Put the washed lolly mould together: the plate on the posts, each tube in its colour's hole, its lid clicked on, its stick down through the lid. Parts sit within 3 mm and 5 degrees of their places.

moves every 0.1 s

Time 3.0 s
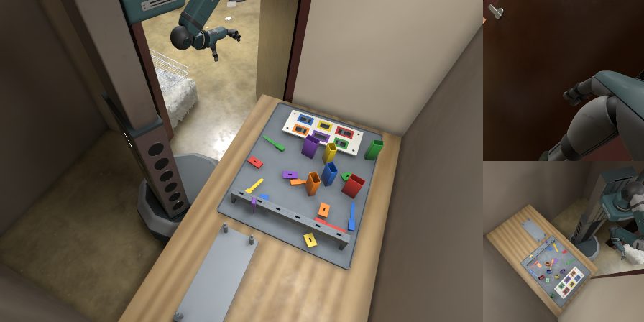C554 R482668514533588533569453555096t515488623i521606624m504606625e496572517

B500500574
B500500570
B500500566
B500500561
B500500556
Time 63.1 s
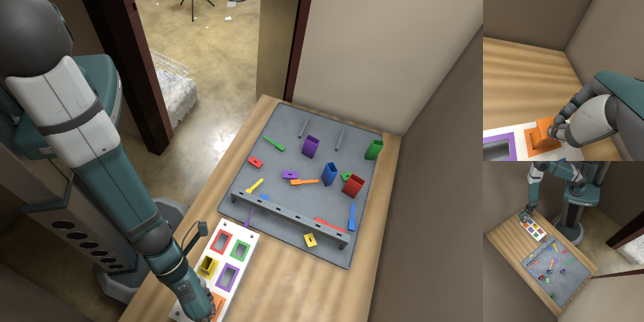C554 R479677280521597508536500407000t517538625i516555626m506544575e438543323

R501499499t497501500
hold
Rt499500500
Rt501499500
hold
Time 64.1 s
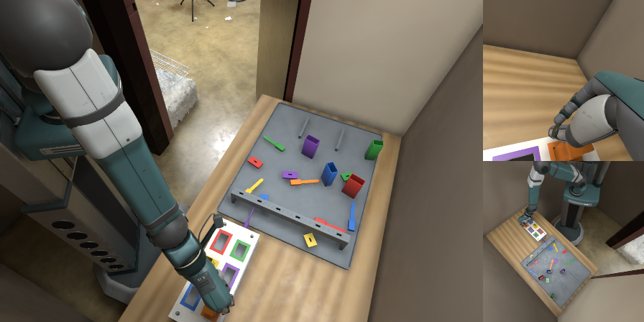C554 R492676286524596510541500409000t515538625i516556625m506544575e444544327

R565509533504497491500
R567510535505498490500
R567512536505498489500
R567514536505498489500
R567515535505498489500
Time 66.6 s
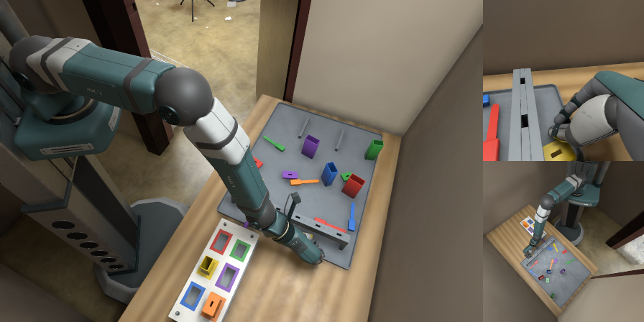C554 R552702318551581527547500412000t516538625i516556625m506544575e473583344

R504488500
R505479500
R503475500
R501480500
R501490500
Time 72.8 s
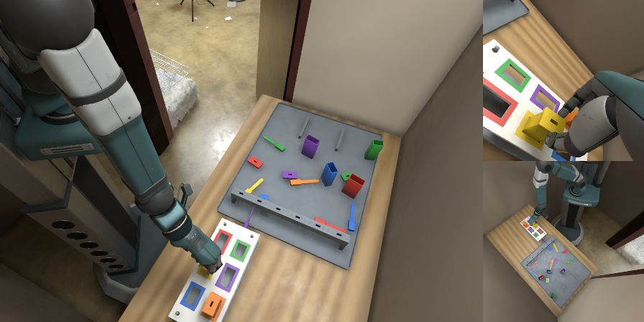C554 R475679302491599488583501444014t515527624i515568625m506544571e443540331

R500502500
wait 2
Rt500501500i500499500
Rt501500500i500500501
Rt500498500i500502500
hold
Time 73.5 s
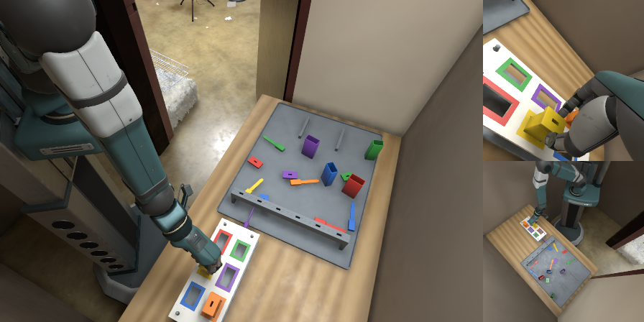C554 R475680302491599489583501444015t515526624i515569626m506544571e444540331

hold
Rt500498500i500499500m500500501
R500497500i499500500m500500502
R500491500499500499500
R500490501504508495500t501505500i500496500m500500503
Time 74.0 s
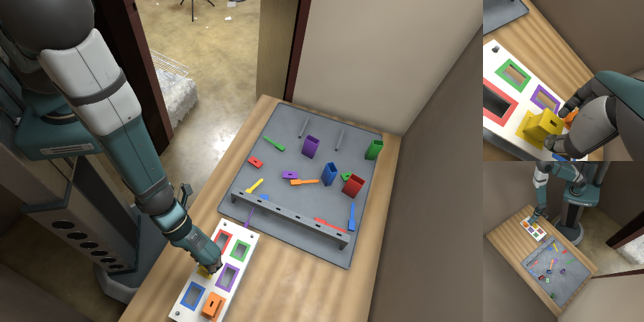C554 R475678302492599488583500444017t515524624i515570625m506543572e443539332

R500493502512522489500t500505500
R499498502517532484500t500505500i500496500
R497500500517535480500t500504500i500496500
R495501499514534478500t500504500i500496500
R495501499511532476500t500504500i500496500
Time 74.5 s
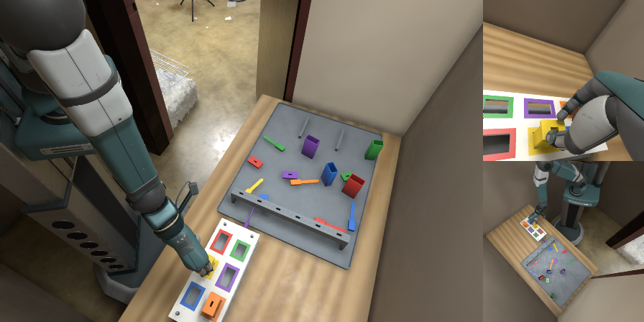C554 R475676304522597510544499410008t515531624i515564625m506543574e442539330

R495503499508524480500t500504500i500495500
R497506499504512490500t500504500
R499508500t500504500i501495500
R500509500t500506498i501493498m500500499
R500510500t501520492i504479491m500500497
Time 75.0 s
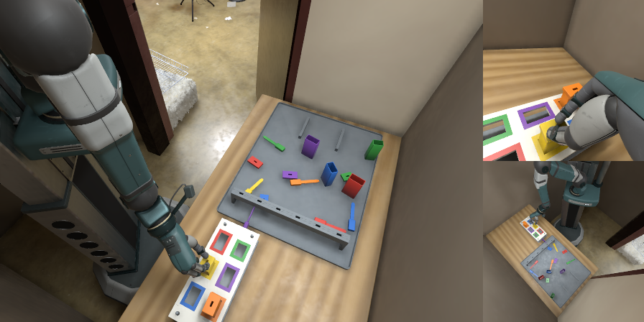C554 R474677304542590509522500403000t517535624i516558626m506543574e443543327

Rt502533484i506468483
R501504498t501531483i505472483m500500497
R501497497t501530484m500500497
R501495497m500500497
Rt496494503i498507503m500500499
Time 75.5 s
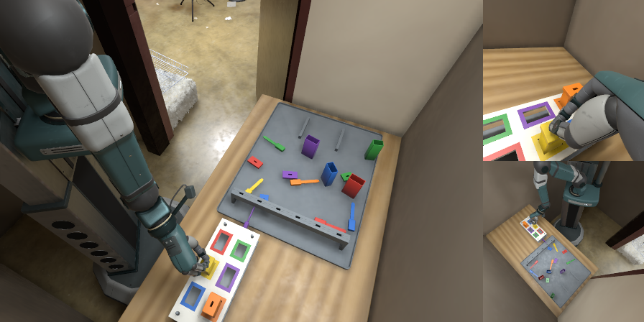C554 R475677303541591510522500403000t519543622i517551623m506544569e442543327

Rt497504499i500497499m500500504
Rt497495502i499505502m500500505
Ri500503501m500499503
Rt499497501m500500502
hold
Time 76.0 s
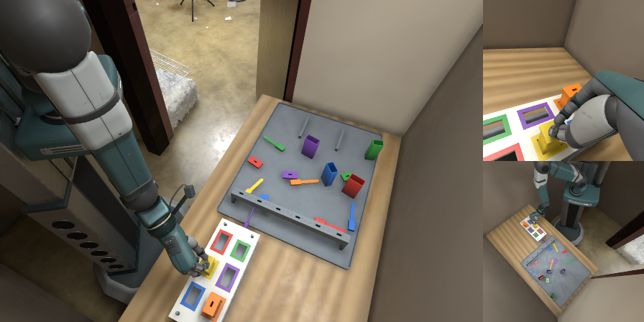C554 R474677303541591510523500403000t515538624i516556625m506543574e442542327

R501499500
hold
hold
hold
R491493494500502501500
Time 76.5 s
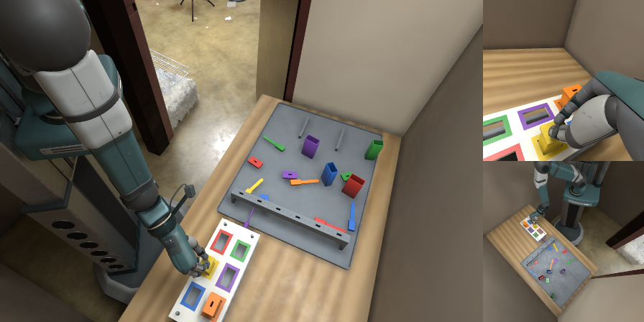C554 R474676303541591510523500403000t515538624i517556625m506543574e442542327

R480486487500504502500t500493500i499506500
R465480477499506505500t500481500i499518500
R454478469499507508500t500480500i499520500
R447478463498506510500
R443479461498505512500
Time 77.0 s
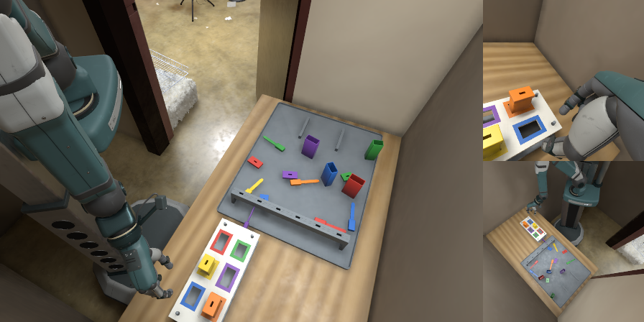C554 R453666289530595504512500401026t515518624i515576625m506543574e426531327

R442481461499505511500
R444484462499506510500
R454491469499505507500
R466497478500504505500
R480500488
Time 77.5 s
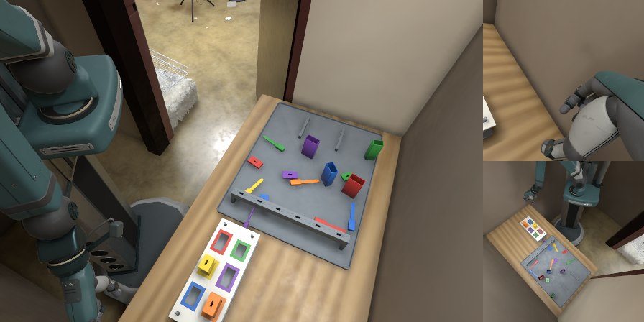C554 R431661274518598501504501400028t515517624i515577625m506543574e410525327

hold
hold
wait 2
R499500500500500500500
hold
B500500505
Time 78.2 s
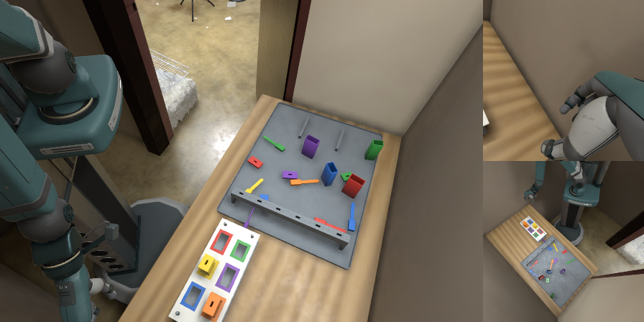C554 R429661274517599501503500400028t515517624i515577625m506543574e409525327

B500500513
B500500524
R501500500 B500500534
B500500543
B500500551
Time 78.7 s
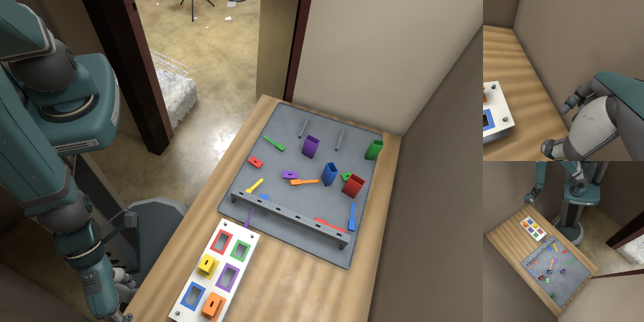C554 R441661280517598503515501401028t515517624i515577625m506543574e414525330

B500500559
B500500566
R501499501 B500500572
B500500577
B500500580
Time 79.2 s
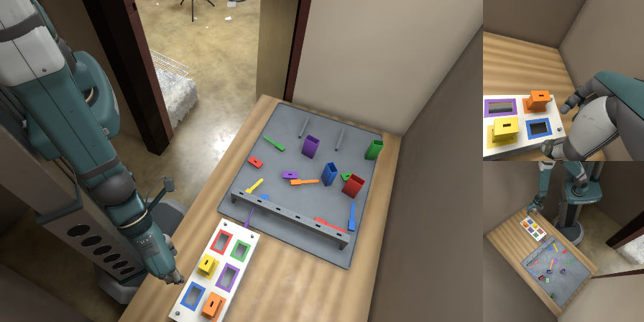C554 R464661299516598507540501408028t515517624i515577625m506543574e424525339

B500500582
B500500584
B500500584
B500500583
B500500580
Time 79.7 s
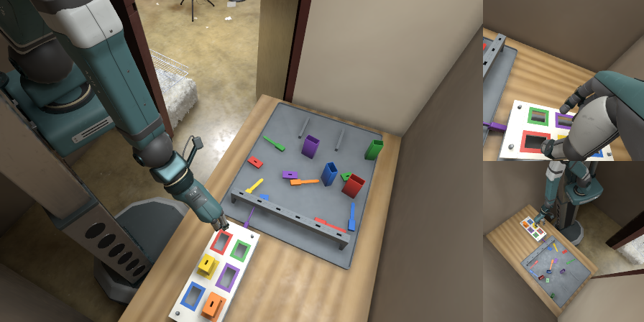C554 R483661327513598512565501424028t515517624i515577625m506543574e433525354

B500500576
B500500571
B500500566
B500500559
R500500500 B500500551
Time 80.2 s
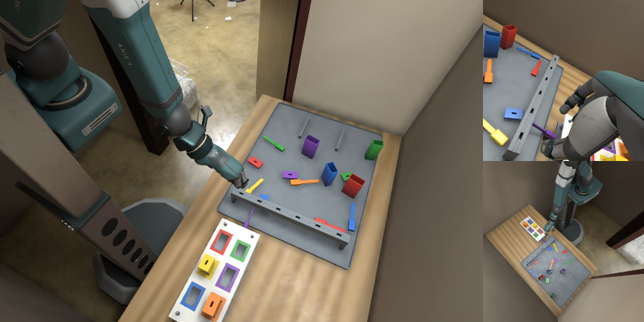C554 R492660353510598514582501442028t515517624i515577625m506543574e437525368

B500500542
B500500534
R500500500 B500500524
B500500514
R500500499 B502500505
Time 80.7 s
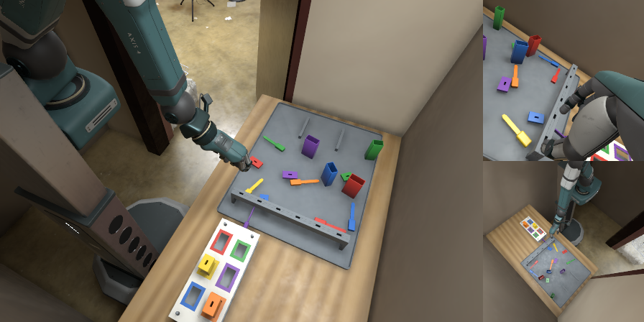C554 R494661364508598515587500450028t515517624i515577625m506543574e438525375

B508500500
B517500499
B528500499
B539500500
B548500500
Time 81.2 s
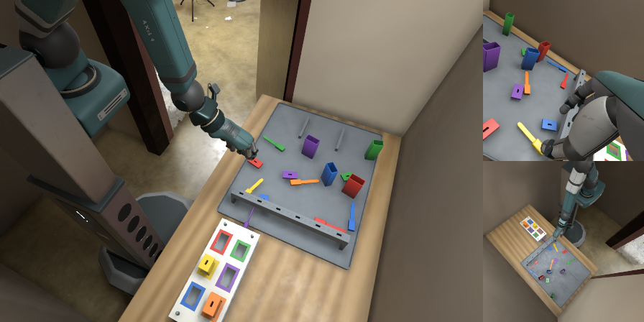C554 R499661376508598515587500450028t515517624i515577625m506543574e442525385

B555500500
B561500500
B566500501
B570500501
B571500501
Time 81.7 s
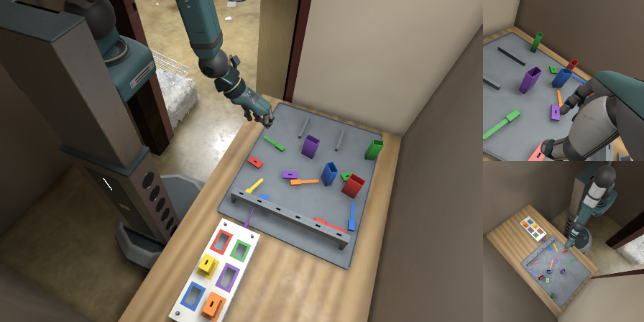C554 R513661407508599515587500450028t515517624i515577625m506543574e455525414

B570500501
B568500501
B564500500
B558500500
B551500500
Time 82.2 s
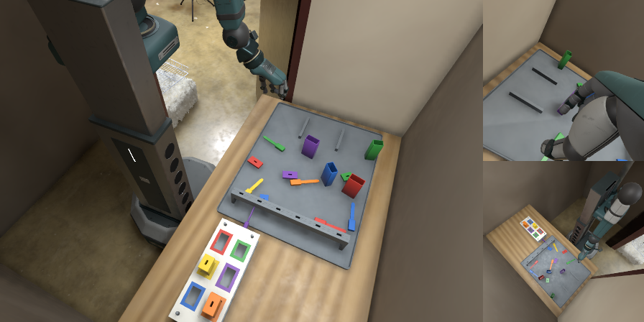C554 R526661438508599515587500450028t515517624i515577625m506543574e469525446

B543500500
B534500500
B524500501
B513500501
B504500497
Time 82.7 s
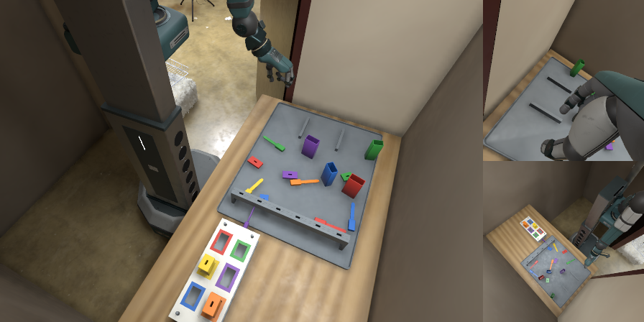C554 R532661451508599515587500450028t515517624i515577625m506543574e476525461

B499500489
B499500478
R500500500 B500500466
B500500456
B500500446
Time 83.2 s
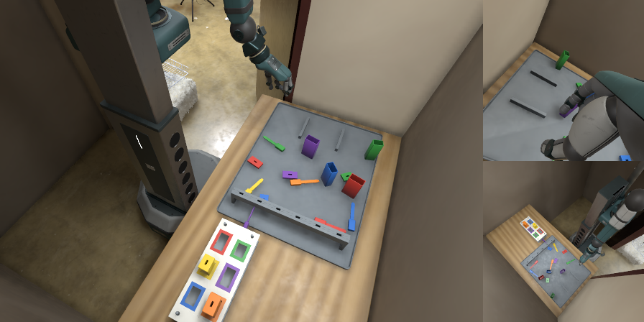C554 R529661438510599514581500441028t515517624i515577625m506543574e475525456

R500500499 B500500438
R500500499 B500500430
B500500425
B500500421
B500500419
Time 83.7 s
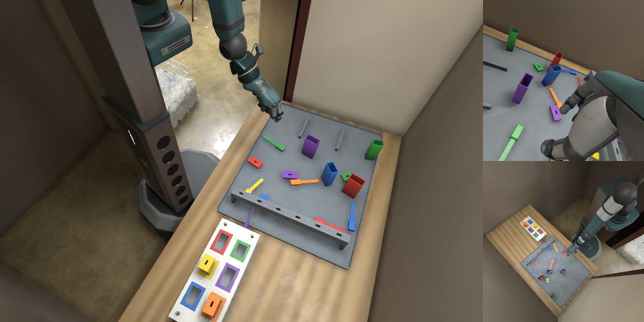C554 R519661409513599511562500422028t515517624i515577625m506543574e472525441

B500500419
B500500420
B500500423
B500500428
B500500435
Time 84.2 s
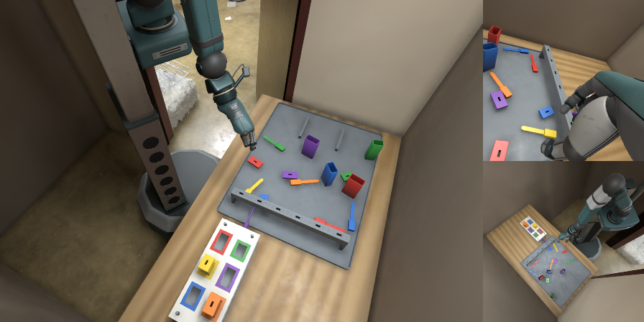C554 R500661383516599507538501408028t515517624i515577625m506543574e463525427

B500500442
B500500451
R500500500 B500500461
B500500472
B500500484
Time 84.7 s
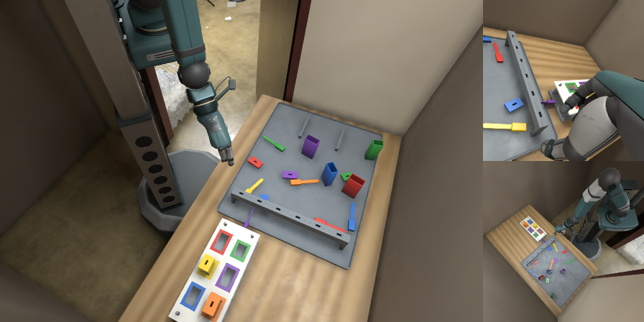C554 R487661372517599505524500403028t515517624i515577625m506543574e457525420

R501500501
hold
hold
hold
R514499503500496501500i500499500
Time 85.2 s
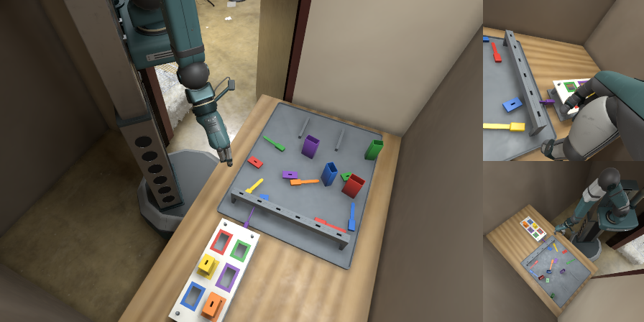C554 R488661372517599505524501403028t515517624i515577625m506543574e457525420

R531499508500490501500
R552501513499484502500
R566504516498479503500
R575507519498476504500
R580508521497475504500
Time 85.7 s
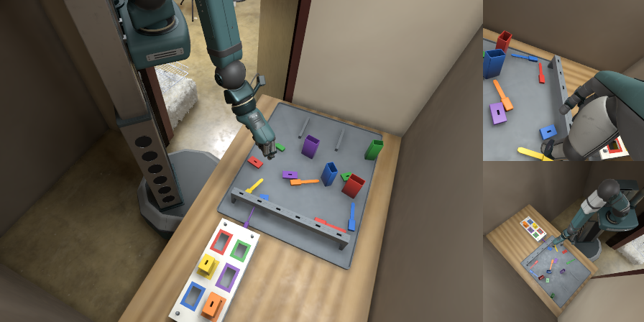C554 R518662379508599506555501417028t515517624i515576625m506543574e469529423

R581508522496476504500
R581508522495476504500
R581509522495477504500
R580510523494477504500
R580511524494478503500
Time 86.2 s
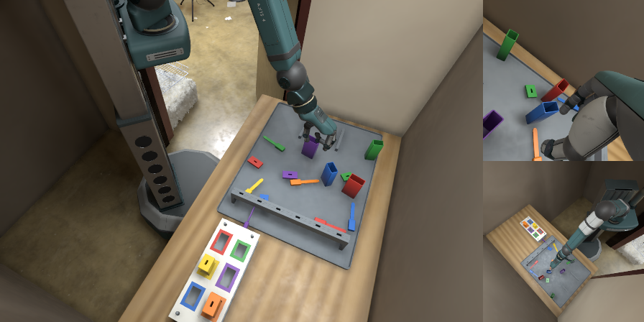C554 R559667388498600499585501447028t515517624i515576625m506543574e489541428

R580511524494480502500
R579511523494481501500
R578512523494482501500
R576513522495484501500
R571514520495487500500
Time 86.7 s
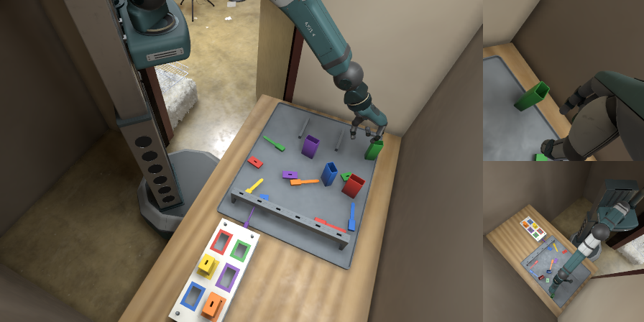C554 R599674398495599488597502476028t515517624i515576625m506543574e506564435

R556513516496490499500
R540511512498494499500
R522506507499497499500
hold
hold
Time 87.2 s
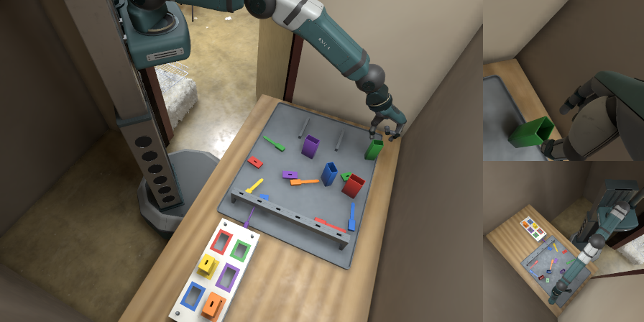C554 R613677401497599485599501484028t515517624i515576625m506543574e512585438

hold
R500509500
R501517500t500505500i500495500
R500522500
R500520500i500495500
